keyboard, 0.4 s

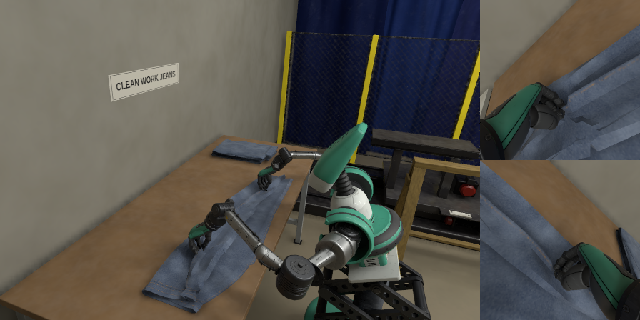R 163 797 1515, 8 100 -4, -91 9 41, 0, tips 18 48 121, 23 57 125, 4 53 123, -13 52 122, -27 54 109. L -111 795 1007, 8 100 -3, 93 -9 -36, 0, tips 16 -50 121, 23 -57 126, 3 -54 124, -13 -50 122, -27 -52 110. Base. Camera 1620, 1 39 92, 100 -4 0

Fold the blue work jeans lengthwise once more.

R> d1 f1 L> d1 f1
